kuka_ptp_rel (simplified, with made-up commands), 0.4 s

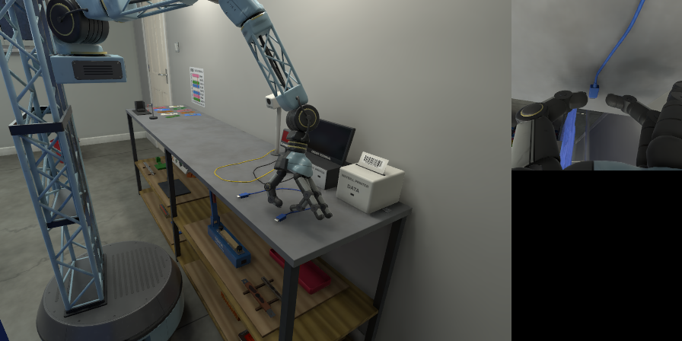R joints 42 73 0 76 -33 40 49, 548 -576 33, -28 -22 -93, 45 -89 8, 28, tips 0 -27 158, 30 125 157, 0 25 160, -30 125 157. Torso joints 715. Camera 109 -1228 480, 42 82 -38, 90 -44 2

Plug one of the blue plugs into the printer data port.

PTP_REL {A1 0.11, A2 2.19, A3 -0.39, A4 -1.67, A5 0.36, A6 -0.43, A7 0.20}
GRIP(28.1)
